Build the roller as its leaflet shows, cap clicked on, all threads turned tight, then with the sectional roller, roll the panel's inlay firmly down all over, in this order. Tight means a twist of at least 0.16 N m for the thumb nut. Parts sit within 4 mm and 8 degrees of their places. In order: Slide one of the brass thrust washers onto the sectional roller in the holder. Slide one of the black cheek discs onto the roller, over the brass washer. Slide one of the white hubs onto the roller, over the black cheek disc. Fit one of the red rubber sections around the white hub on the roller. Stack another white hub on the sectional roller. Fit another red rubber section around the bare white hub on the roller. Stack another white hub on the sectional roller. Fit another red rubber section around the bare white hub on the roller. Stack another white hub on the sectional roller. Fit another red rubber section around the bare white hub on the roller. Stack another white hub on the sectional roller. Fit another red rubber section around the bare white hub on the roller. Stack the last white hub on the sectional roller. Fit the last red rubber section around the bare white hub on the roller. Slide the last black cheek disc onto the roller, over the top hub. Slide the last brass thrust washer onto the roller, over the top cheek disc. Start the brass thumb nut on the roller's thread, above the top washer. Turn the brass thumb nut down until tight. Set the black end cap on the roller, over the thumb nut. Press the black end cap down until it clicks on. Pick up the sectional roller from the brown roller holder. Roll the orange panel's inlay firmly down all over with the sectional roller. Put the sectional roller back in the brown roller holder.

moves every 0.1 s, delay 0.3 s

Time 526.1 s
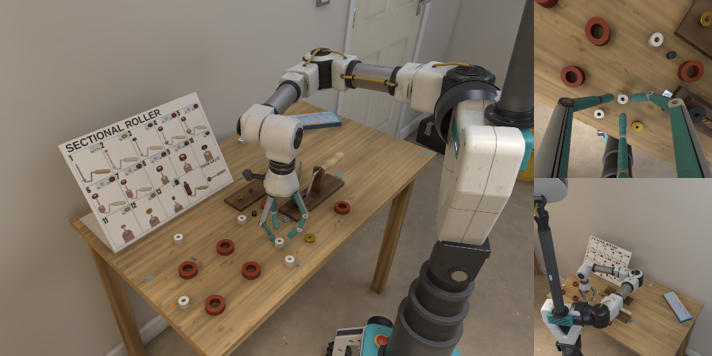C537 R512682439500600500567500574040t500474699i523513700m477513700e542605522

R501502499
R501506498e500501500
R501512498
R500515498
R500514499
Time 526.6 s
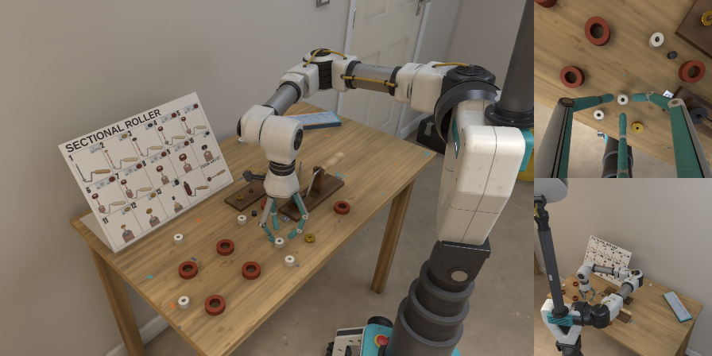C537 R512683439500600500567500574040t500474699i523513700m477513700e542605522

R501512499
R501508499
R501505499
hold
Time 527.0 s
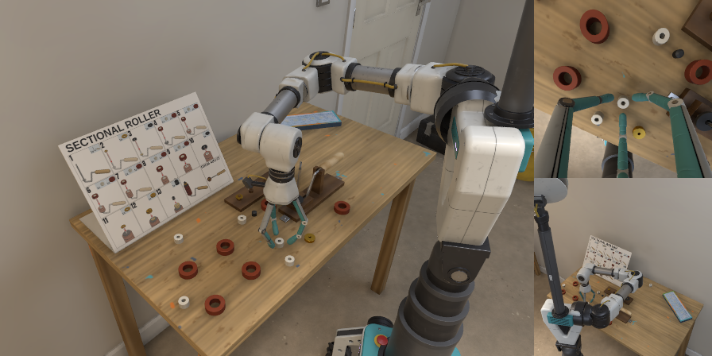C537 R512688439500600500567500574040t500474699i523513700m477513700e542607522

hold
hold
Rt500506500i495497500m506497500
Rt500511500i490494500m510494500
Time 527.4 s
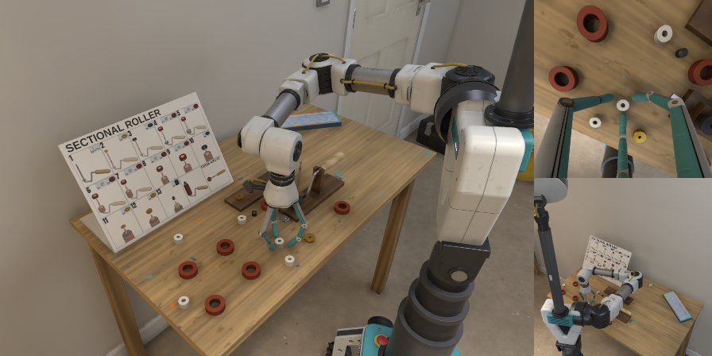C537 R512690439500600500567500574040t500474699i523513700m477513700e542608522

Rt500512500i489494500m511494500
Rt500502499i497498499m504498499
Rt500509497i488493495m513493495
Rt500518493i477486489m524486489
Rt500525491i470483486m530483486
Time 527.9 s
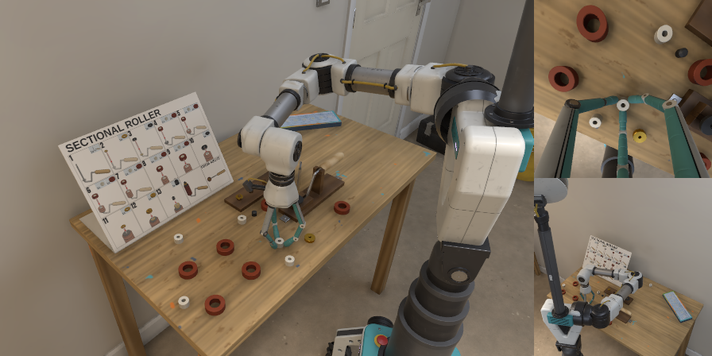C537 R512690439500600500567500574021t500483700i515509700m485508700e542608522

Rm529483486
Rt500523491
hold
Rm529482485
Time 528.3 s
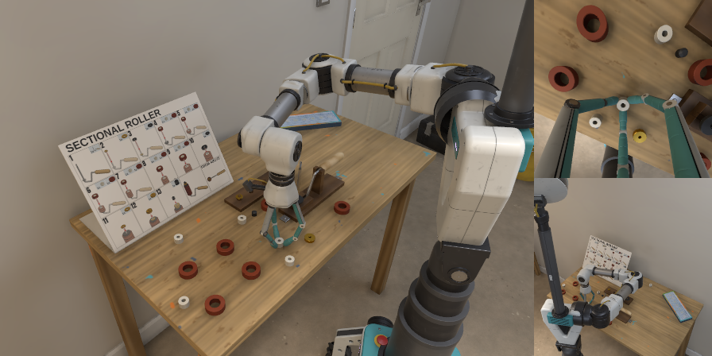C537 R512690439500600500567500574018t500485698i514508699m487508699e542608522

hold
hold
R501493499
R501485499
R501473501
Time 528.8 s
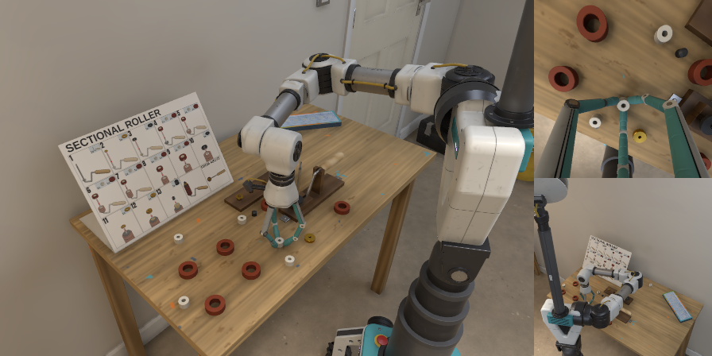C537 R512690439500600500567500574018t500485698i514508699m487508699e542608522

R503463505
R506453513
R510446521
R513443528
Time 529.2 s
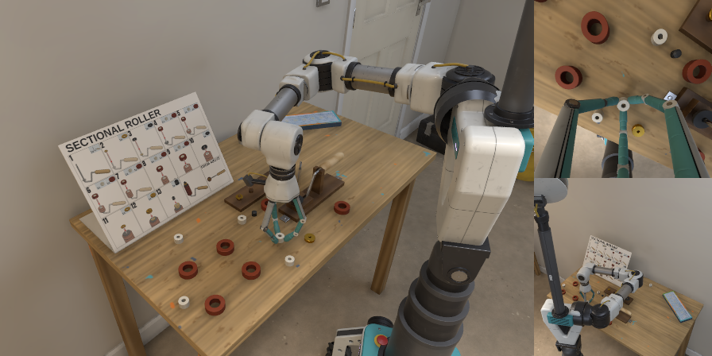C537 R513686439500600500567500574018t500485698i514508699m487508699e542606522

R514444533t500521492m528481485
R515445534e530470526
R515445535
R515445535
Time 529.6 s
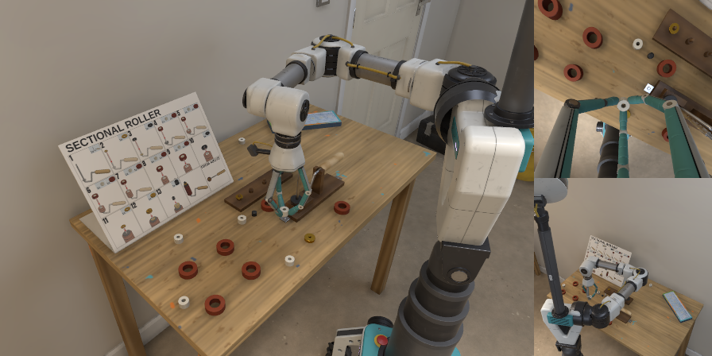C537 R516667447499600500567501574018t500485698i514508699m487508699e546598528

R515448535
R514455534
R514465531501499499500
R511476525
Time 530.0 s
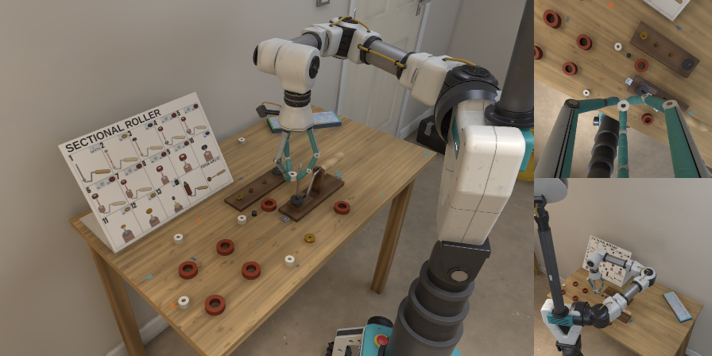C537 R521648460499600499567501574018t500485698i514508699m487507699e557588538

R509486519
R506493512
R504497507
hold
